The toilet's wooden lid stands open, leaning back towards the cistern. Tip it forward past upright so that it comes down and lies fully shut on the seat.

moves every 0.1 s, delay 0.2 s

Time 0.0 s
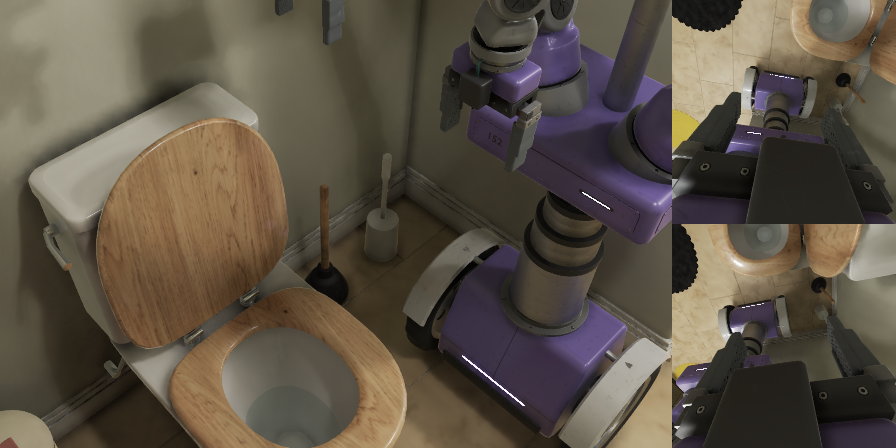C547 R494654494500600500431500572094e552596542 L551659434500600500431500572094e624596449

hold
R497502500499500501500
R492505501498500502500
R482510502498500503500
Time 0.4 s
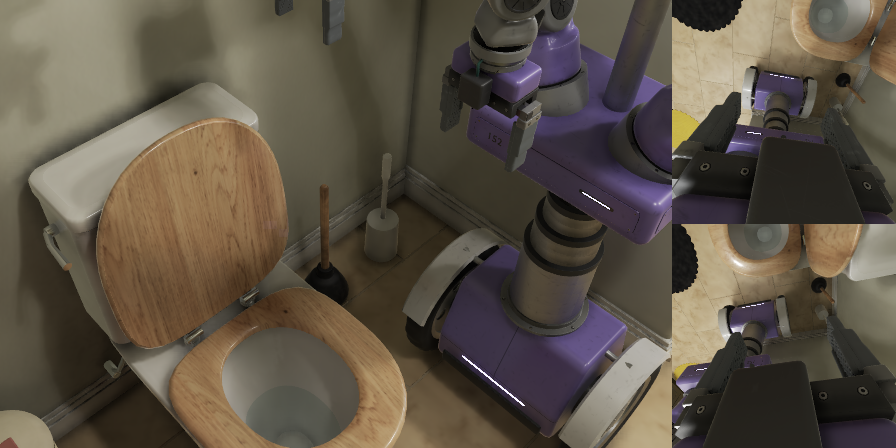C547 R494654494500600500431500572094e552596542 L551659434500600500431500572094e624596449

R472517503497500503500
R462524503496500503500
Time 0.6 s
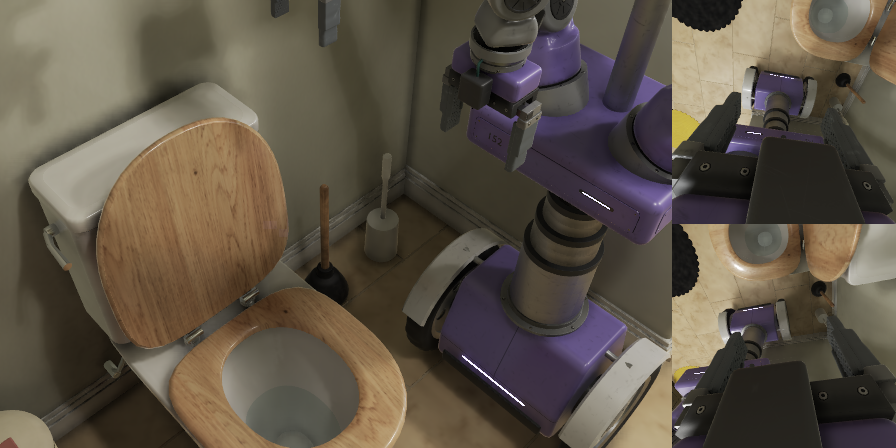C547 R492656494498600498431500572094e552596542 L551659434500600500431500572094e624596449

R456528504496500504500
R454530504496500505500
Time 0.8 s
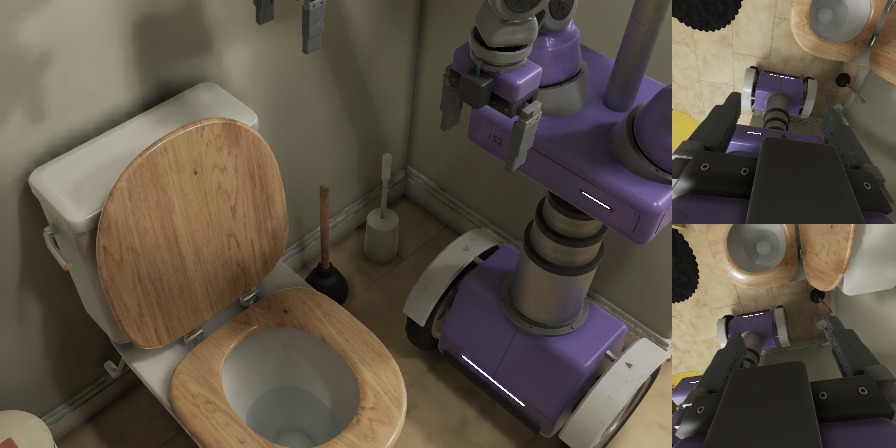C547 R485660495496600496431500572094e549597541 L551659434500600500431500572094e624596449

R454531504495500505500
R455533504495500505500
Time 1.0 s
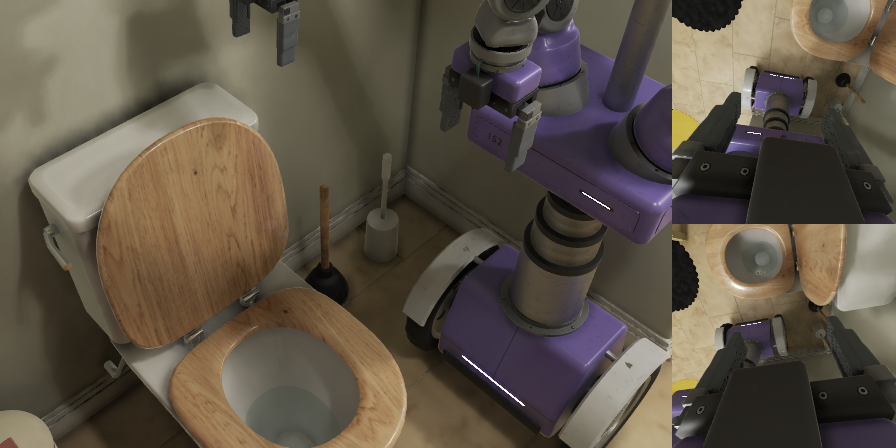C547 R474667496493599493431500572094e544600539 L551659434500600500431500572094e624596449

R456534504495500506500
R458536503495500506500
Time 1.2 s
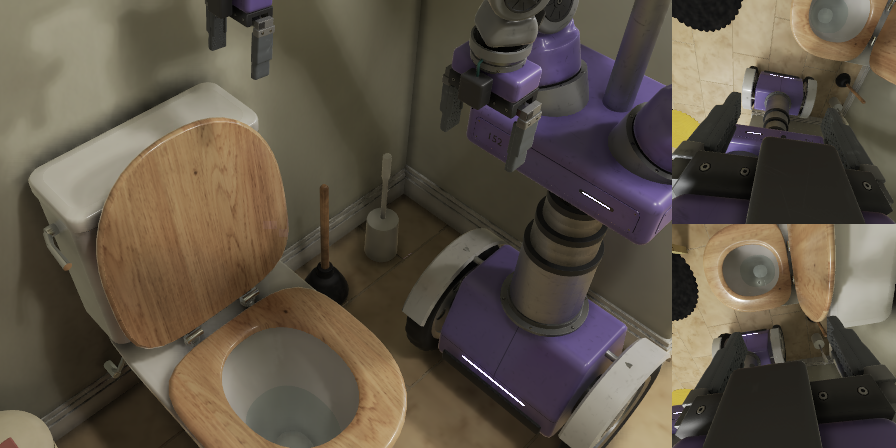C547 R464674497489599489431501572094e539604537 L551659434500600500431500572094e624596449

R460539502496500505500
R463542502496500505500
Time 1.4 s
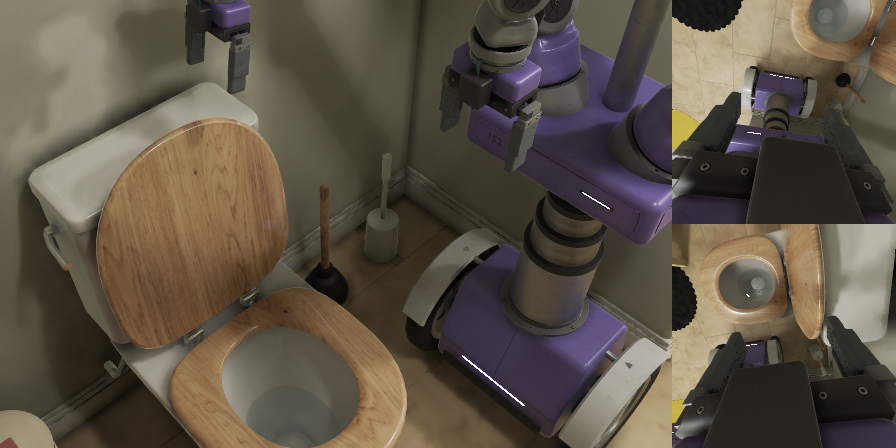C547 R455681498485598486431500572094e533609535 L551659434500600500431500572094e624596449

R467544501496500505500
R473545501496500504500
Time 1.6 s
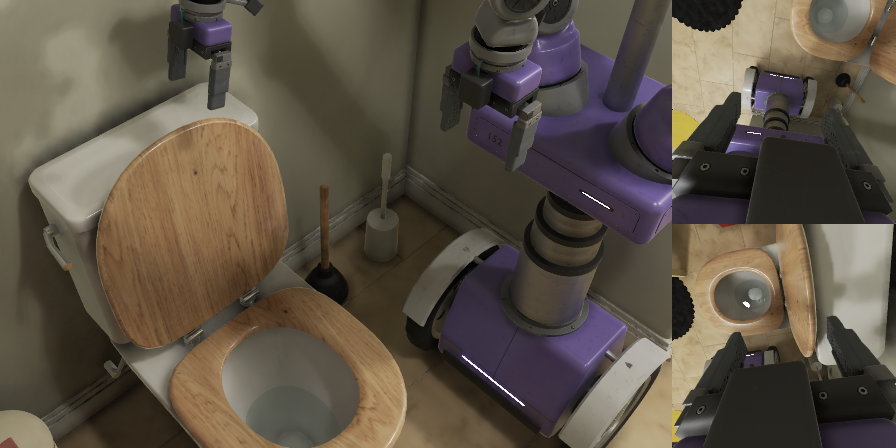C547 R446690498482597483431500572094e527616534 L551659434500600500431500572094e624596449

R479546500496500504500
R486543499497500503500
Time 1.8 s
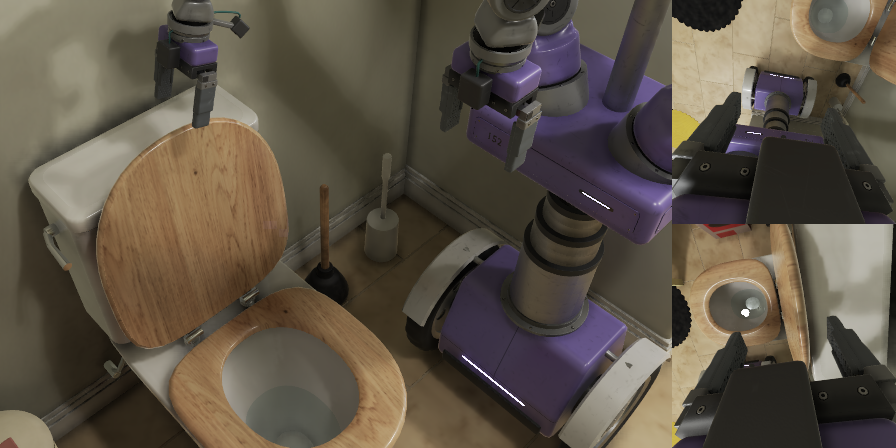C547 R439700499479596480431500572094e522622533 L551659434500600500431500572094e624596449

R493536498498500502500
R497525498
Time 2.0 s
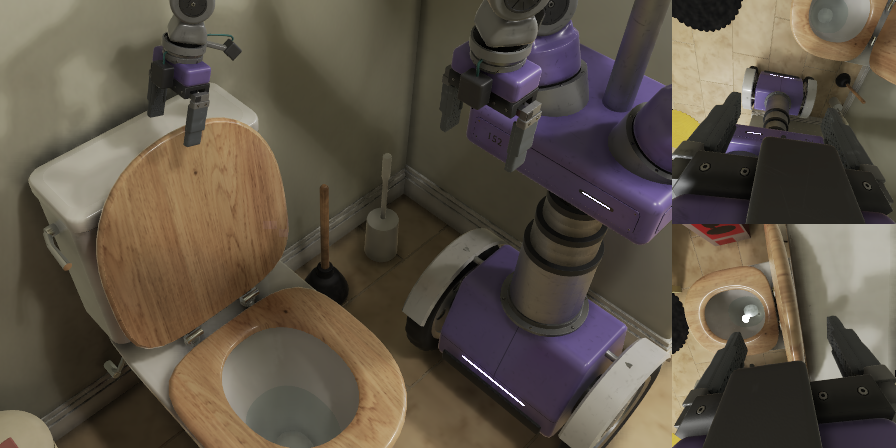C547 R435710499477595478431500572094e517629533 L551659434500600500431500572094e624596449

R499515499
R500508500
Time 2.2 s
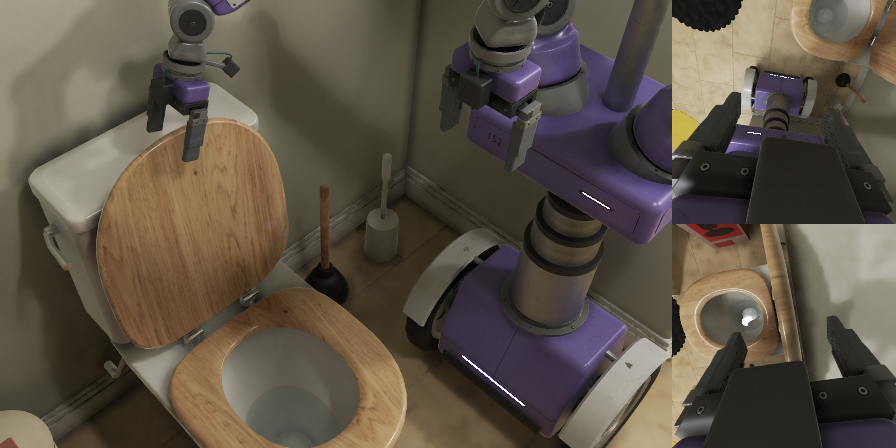C547 R434718499476594477431500572094e515634533 L551659434500600500431500572094e624596449

hold
hold
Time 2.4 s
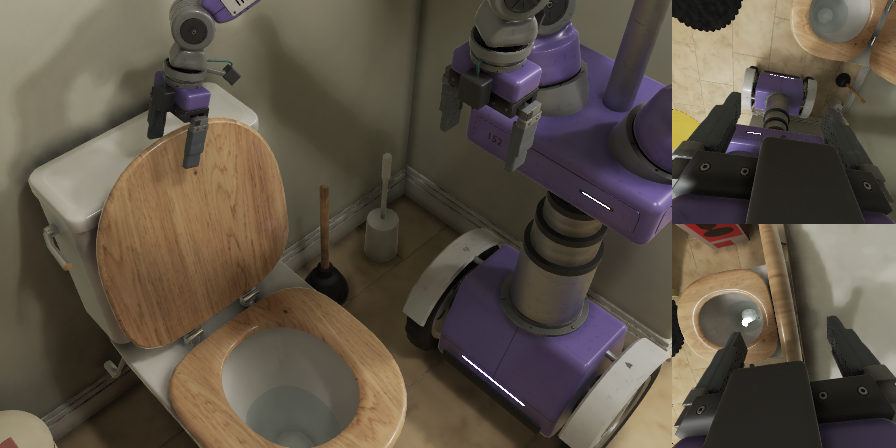C547 R434720499476594477431500572094e514636533 L551659434500600500431500572094e624596449

R501500499
R503500497
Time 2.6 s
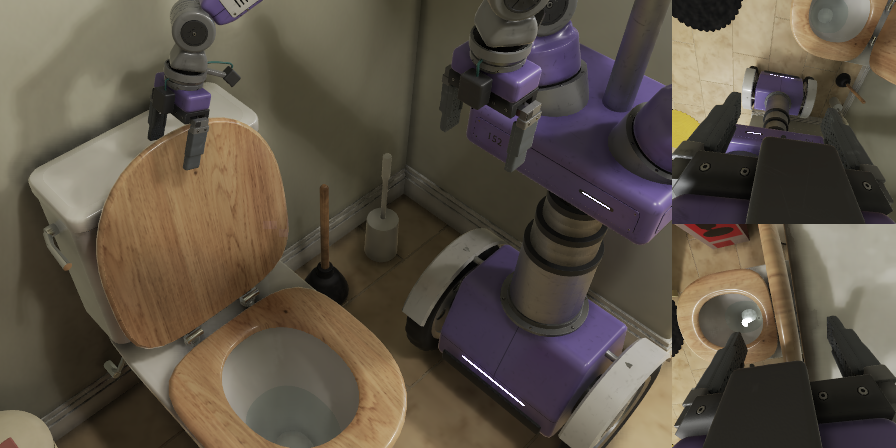C547 R434721499476594476431500572094e514636533 L551659434500600500431500572094e624596449

R505500494
R510499489
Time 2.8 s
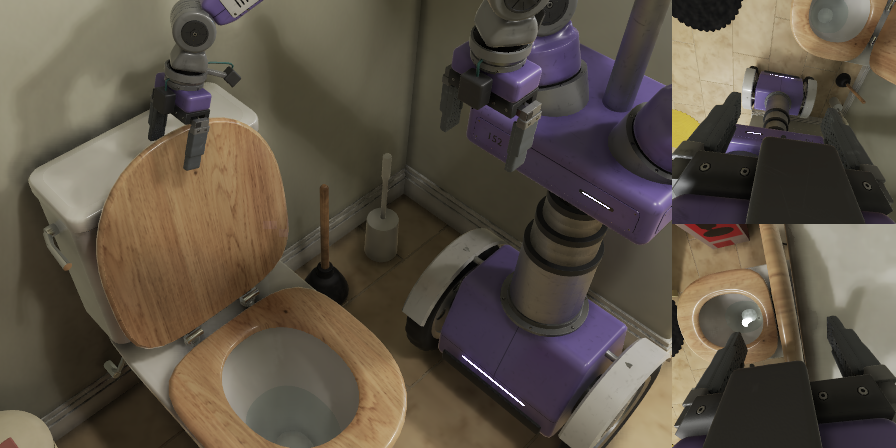C547 R434721498476594476431500572094e514636533 L551659434500600500431500572094e624596449

R515499484
R521499478
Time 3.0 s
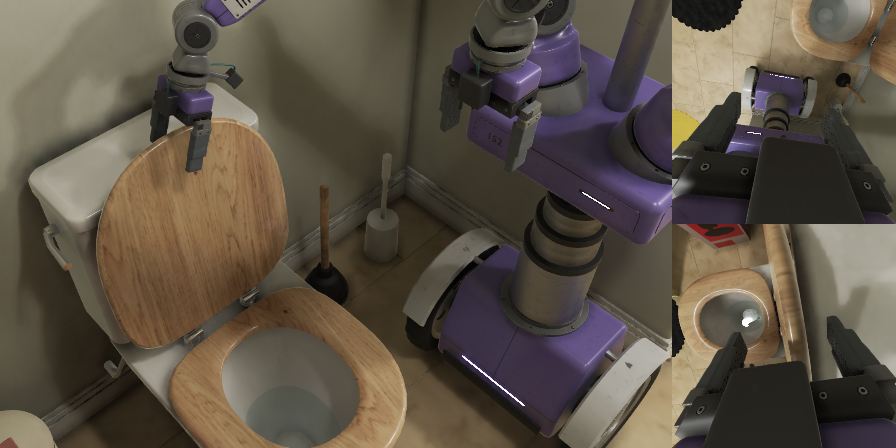C547 R437721496476594476431500572094e515634532 L551659434500600500431500572094e624596449

R526499473
R530498469
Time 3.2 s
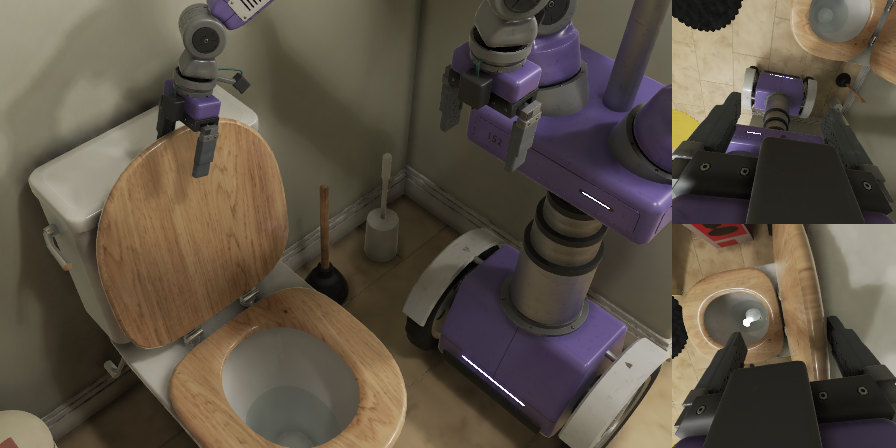C547 R440721493476594476431500572094e516632531 L551659434500600500431500572094e624596449

R531497467
R531497467
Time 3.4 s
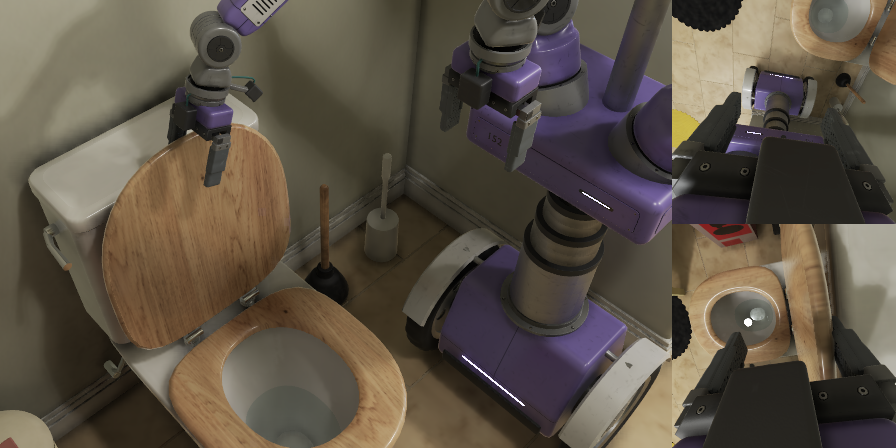C547 R446720486475594476431500572094e518629528 L551659434500600500431500572094e624596449

R531496467
R531495468
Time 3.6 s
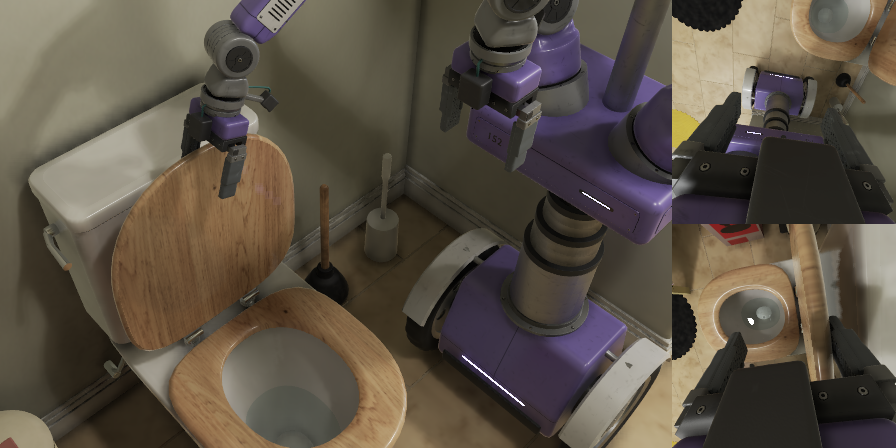C547 R453719479475594476431500572094e521625525 L551659434500600500431500572094e624596449

R531494468
R531490469
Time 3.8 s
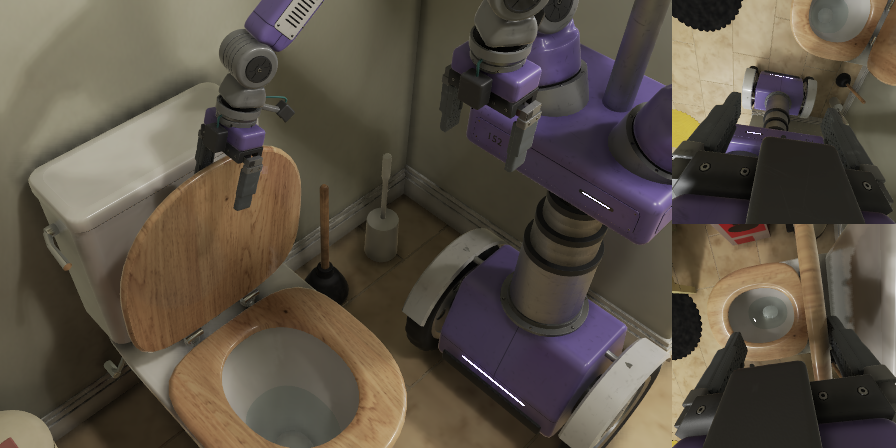C547 R460719472476594477431500572094e525622521 L551659434500600500431500572094e624596449

R531485472500500500500
R528476481
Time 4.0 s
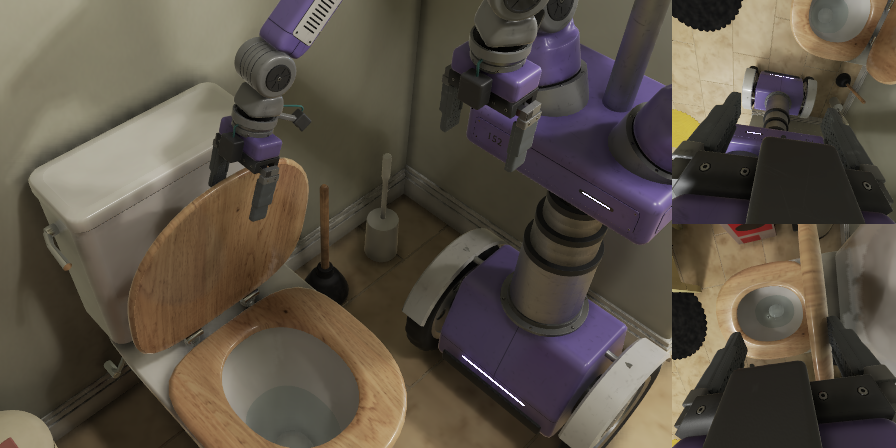C547 R467717465476594476431500572094e528619516 L551659434500600500431500572094e624596449

R524467492
R518464501
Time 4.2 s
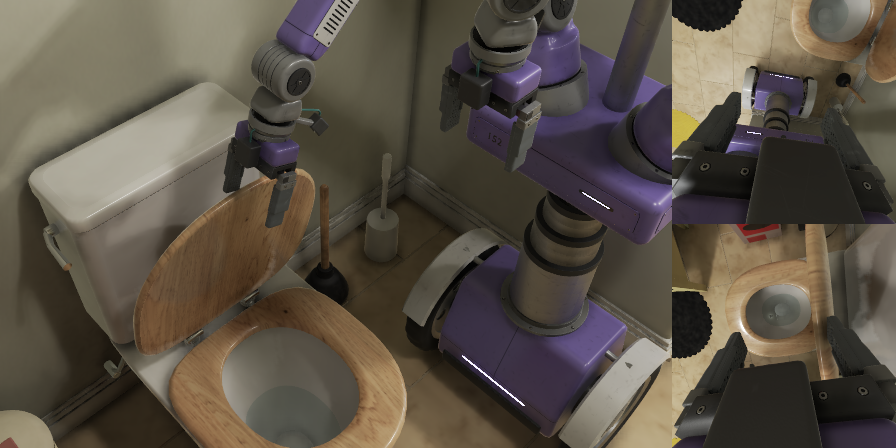C547 R473713459475594476431500572094e533616513 L551659434500600500431500572094e624596449

R513467505500500500500
R508476505
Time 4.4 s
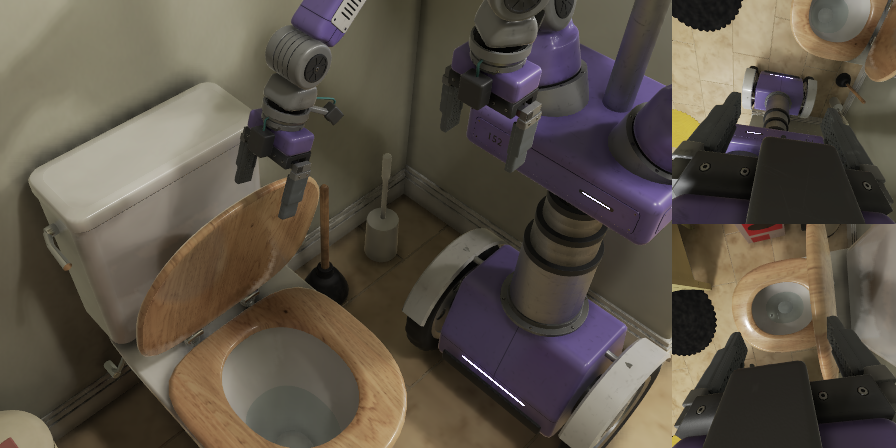C547 R478705458475594476431500572094e538610514 L551659434500600500431500572094e624596449

R504485504
R501493502
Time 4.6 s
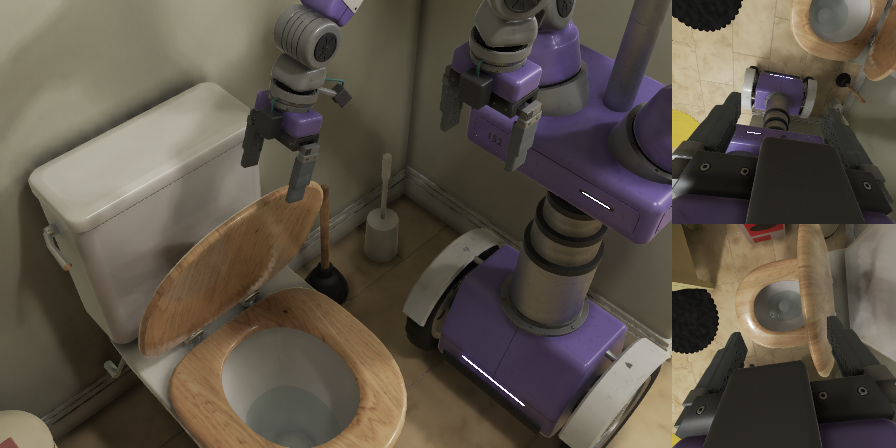C547 R481698459475594476431500572094e542606517 L551659434500600500431500572094e624596449

hold
hold
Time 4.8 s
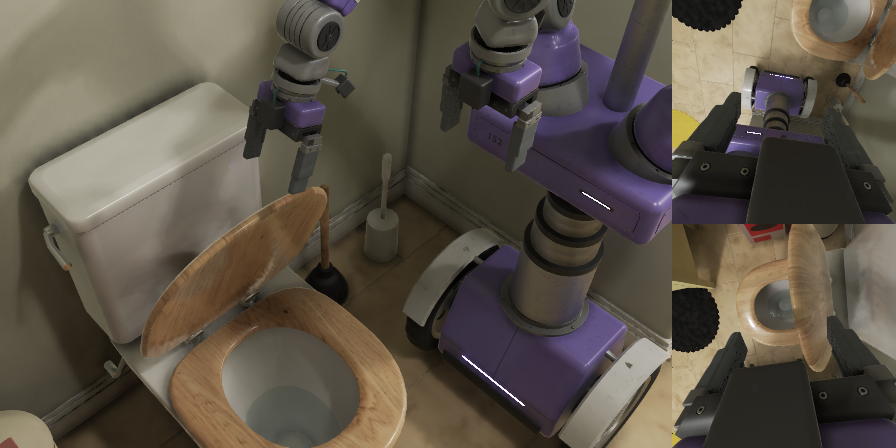C547 R481696460475594476431500572094e543604519 L551659434500600500431500572094e624596449

hold
hold
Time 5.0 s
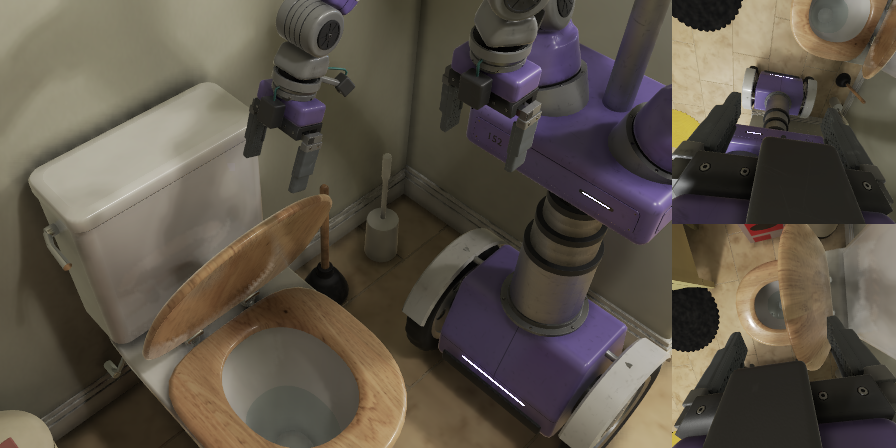C547 R481695460475594476431500572094e543604519 L551659434500600500431500572094e624596449

hold
hold
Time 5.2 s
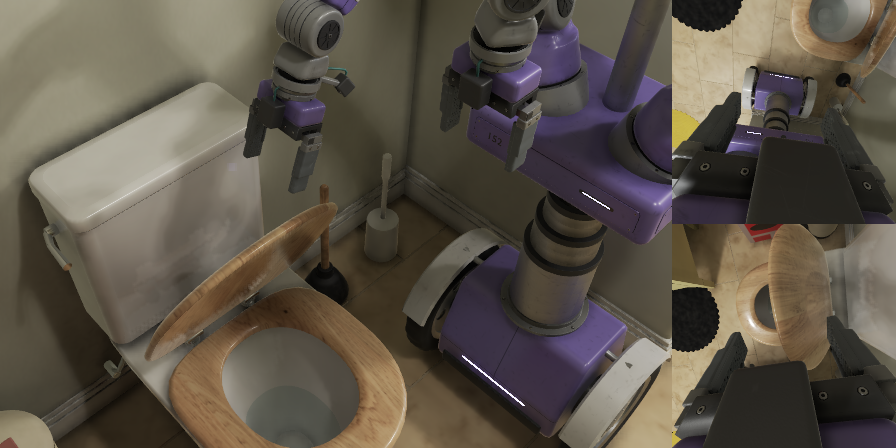C547 R481695460475594476431500572094e543604519 L551659434500600500431500572094e624596449

hold
hold
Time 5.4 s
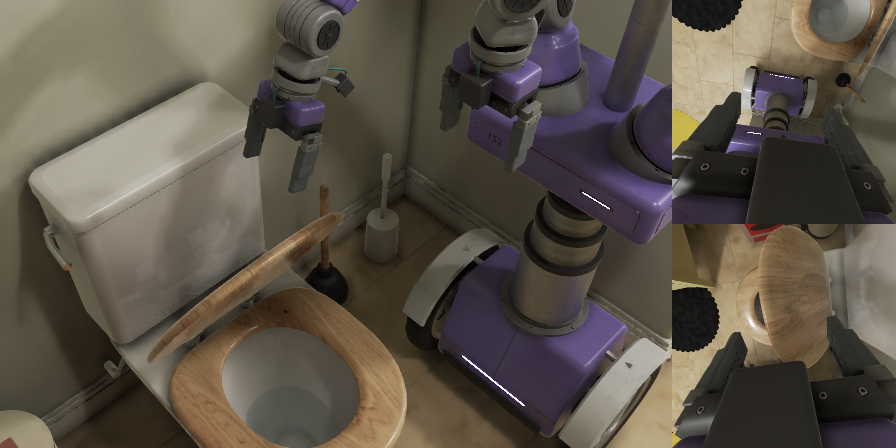C547 R481696460475594476431500572094e543604519 L551659434500600500431500572094e624596449

hold
hold
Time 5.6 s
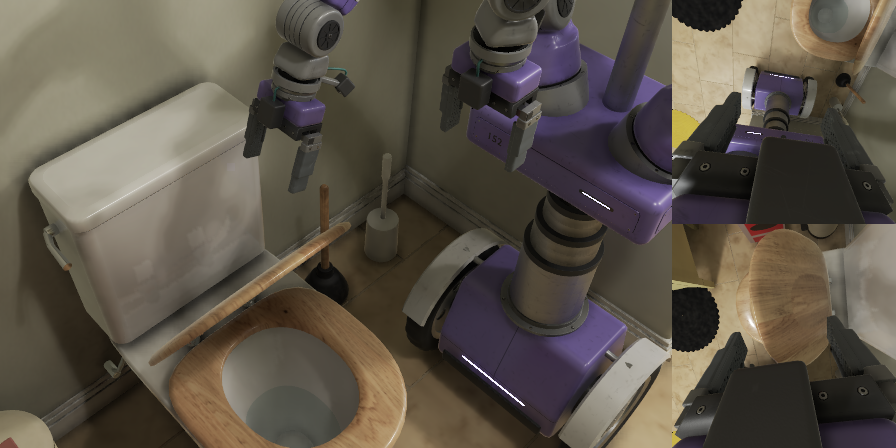C547 R481696460475594476431500572094e543604519 L551659434500600500431500572094e624596449

hold
hold
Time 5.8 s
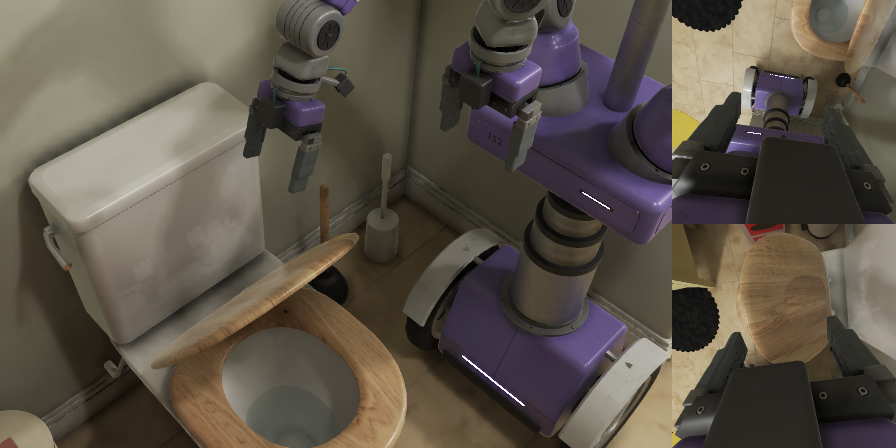C547 R481696460475594476431500572094e543604519 L551659434500600500431500572094e624596449

hold
hold
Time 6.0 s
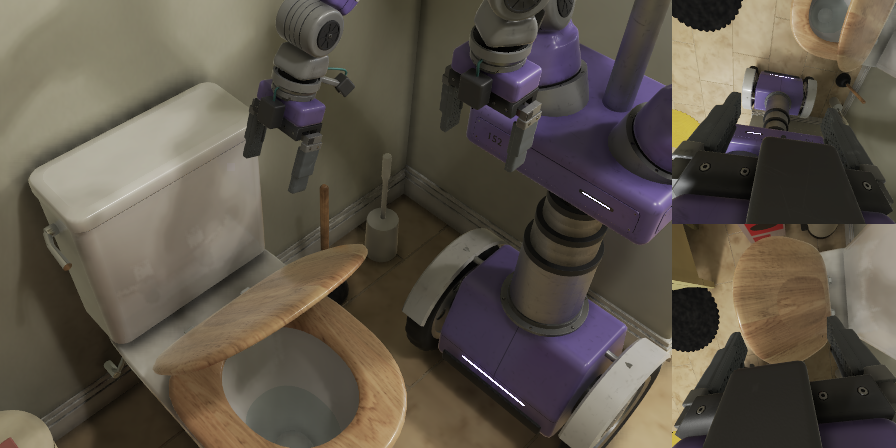C547 R481696460475594476431500572094e543604519 L551659434500600500431500572094e624596449

hold
hold
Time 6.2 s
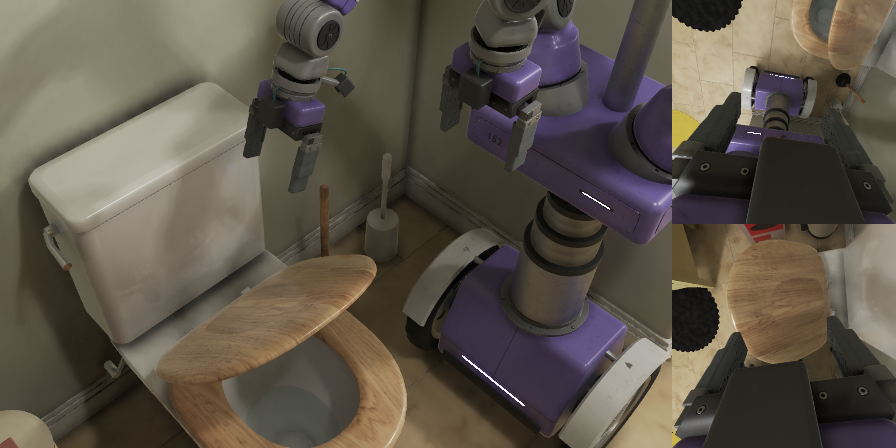C547 R481696460475594476431500572094e543604519 L551659434500600500431500572094e624596449

hold
hold
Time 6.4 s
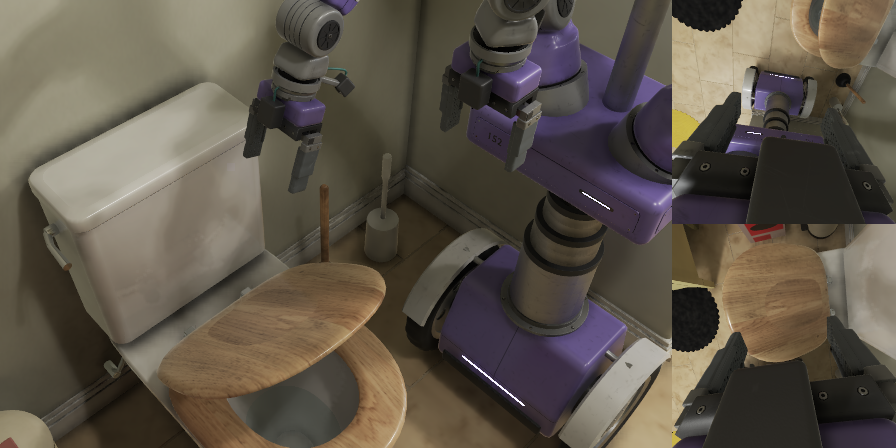C547 R481696460475594476431500572094e543604519 L551659434500600500431500572094e624596449

hold
hold
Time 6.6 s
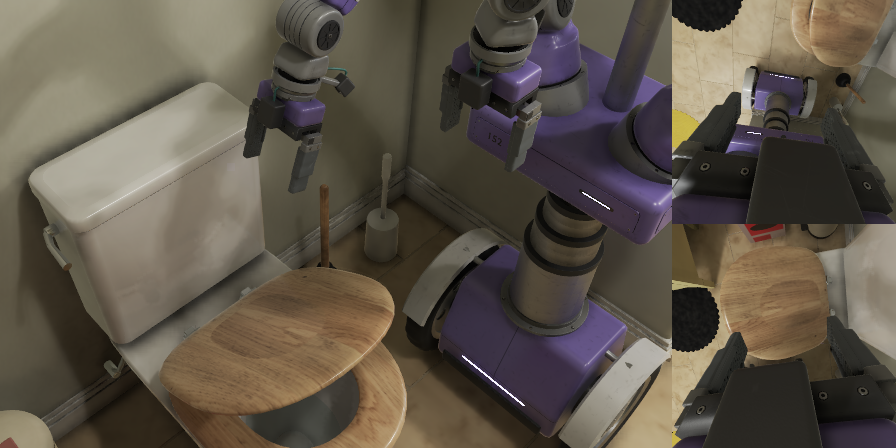C547 R481696460475594476431500572094e543604519 L551659434500600500431500572094e624596449

hold
hold
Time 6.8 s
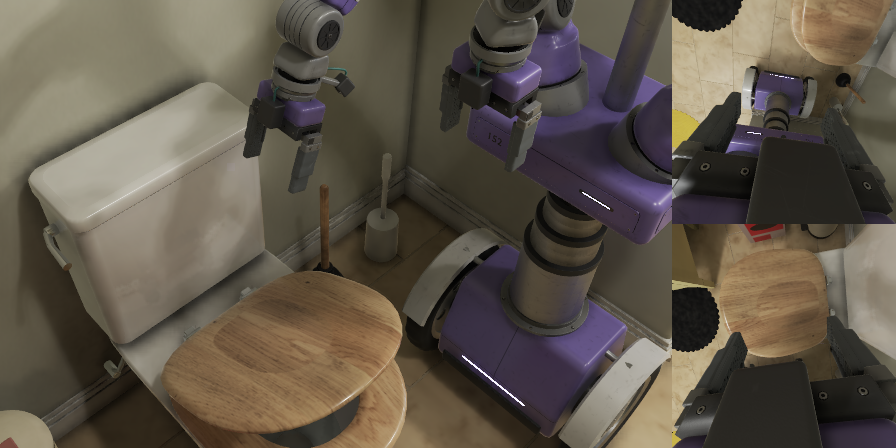C547 R481696460475594476431500572094e543604519 L551659434500600500431500572094e624596449

hold
hold
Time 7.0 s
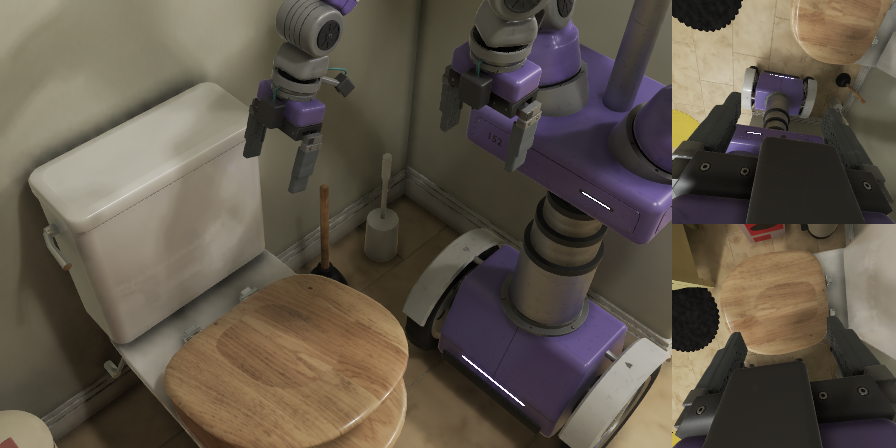C547 R481696460475594476431500572094e543604519 L551659434500600500431500572094e624596449

hold
hold
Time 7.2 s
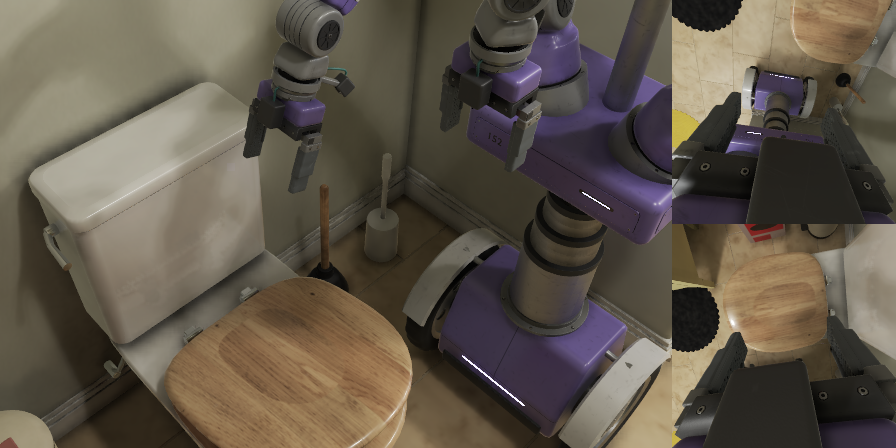C547 R481696460475594476431500572094e543604519 L551659434500600500431500572094e624596449

hold
hold
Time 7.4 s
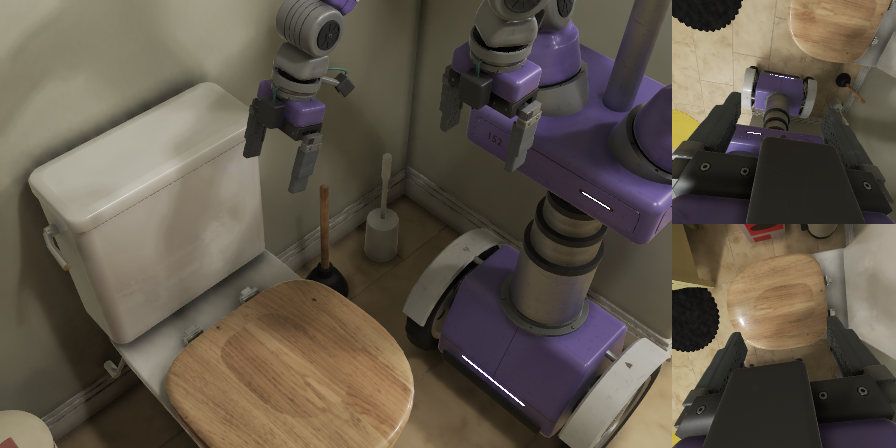C547 R481696460475594476431500572094e543604519 L551659434500600500431500572094e624596449

hold
hold
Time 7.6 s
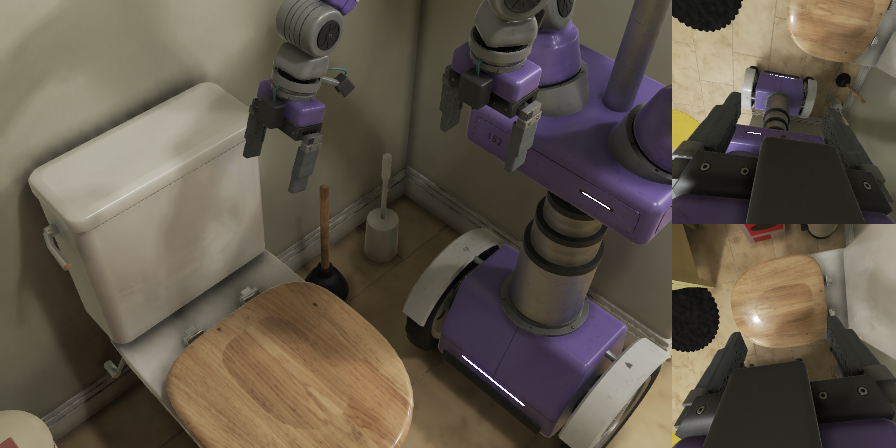C547 R481696460475594476431500572094e543604519 L551659434500600500431500572094e624596449

hold
hold
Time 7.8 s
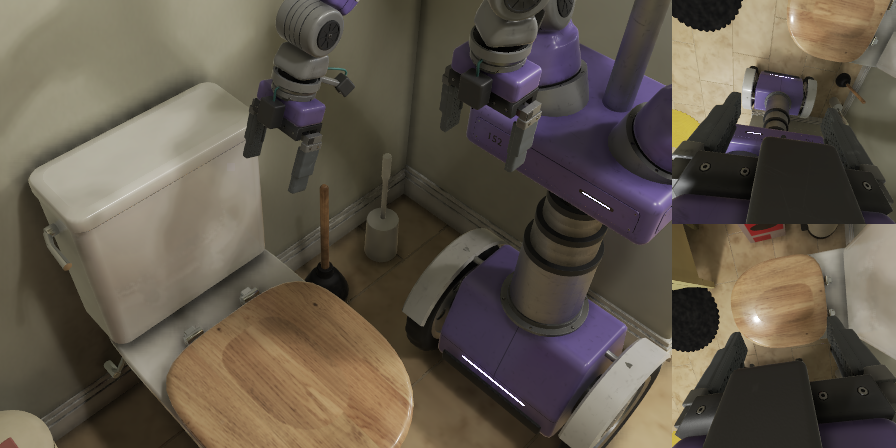C547 R481696460475594476431500572094e543604519 L551659434500600500431500572094e624596449

hold
hold
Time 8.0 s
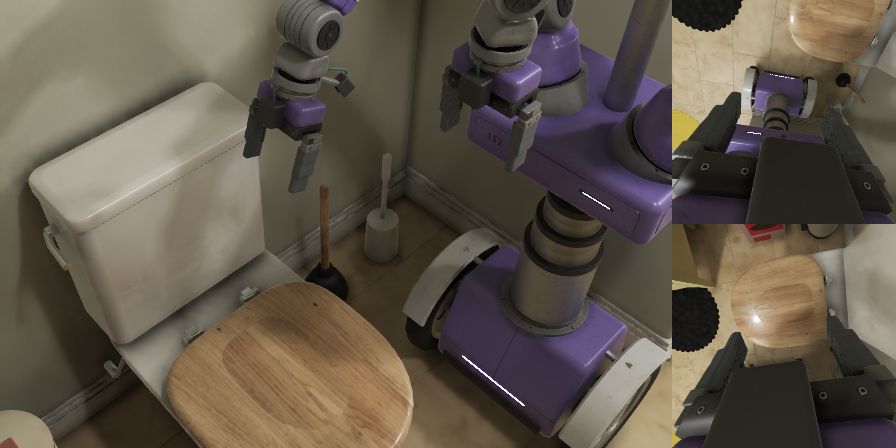C547 R481696460475594476431500572094e543604519 L551659434500600500431500572094e624596449

hold
hold
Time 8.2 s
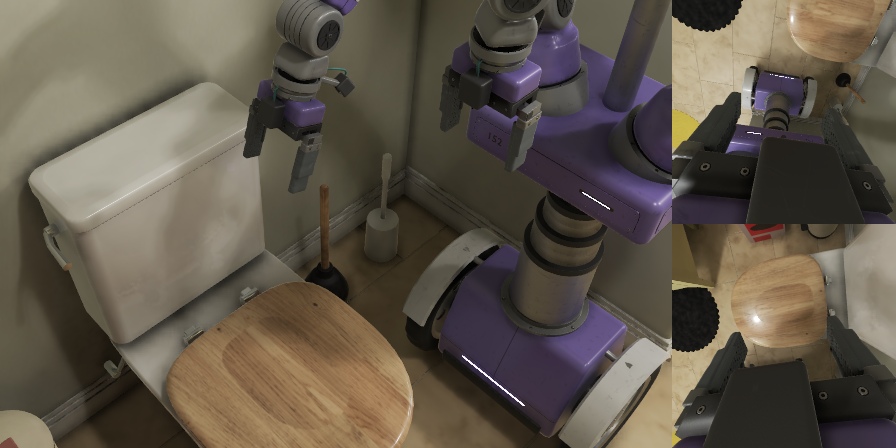C547 R481696460475594476431500572094e543604519 L551659434500600500431500572094e624596449

hold
hold
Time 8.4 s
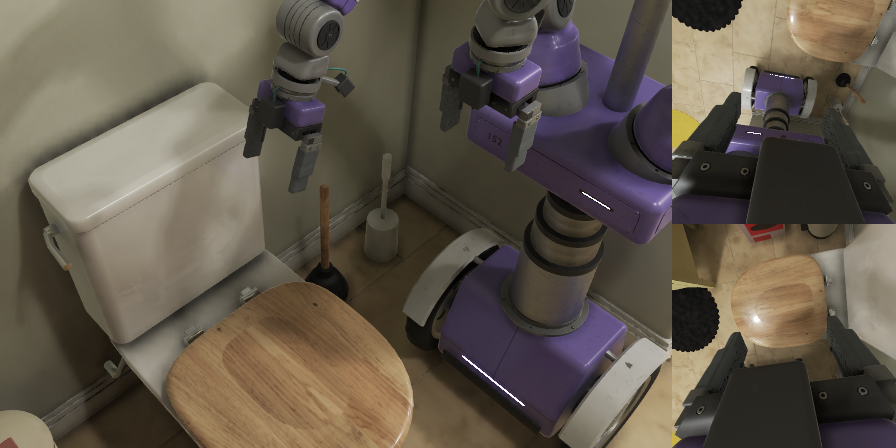C547 R481696460475594476431500572094e543604519 L551659434500600500431500572094e624596449

done
